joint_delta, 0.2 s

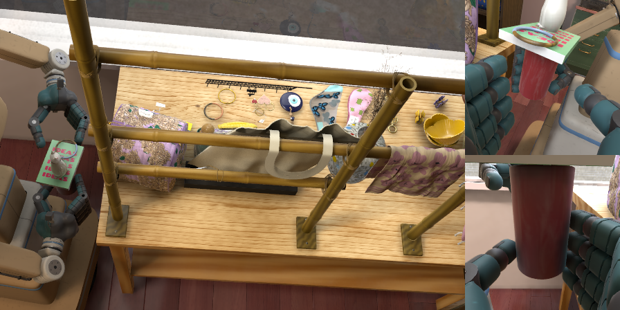R joints -4 -9 50 76 -86 -45, 217 107 735, -9 99 -7, 100 9 3, 61, tips 0 -45 180, 43 41 183, 14 41 183, -14 41 183, -43 41 183. L joints -27 26 72 117 -86 -26, 172 233 791, 30 -94 -13, -91 -33 25, 84, tips 0 56 181, 43 -53 184, 14 -53 184, -14 -53 184, -43 -53 184. Torso joints 610. Camera 646 -526 2448, 3 44 -90, 98 15 11

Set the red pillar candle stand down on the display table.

R500500500501499500484t500524495i500489498m500489498r500488497l500489498 L507469436537491373501t500501500i500499500m500499500r500499500l500499500
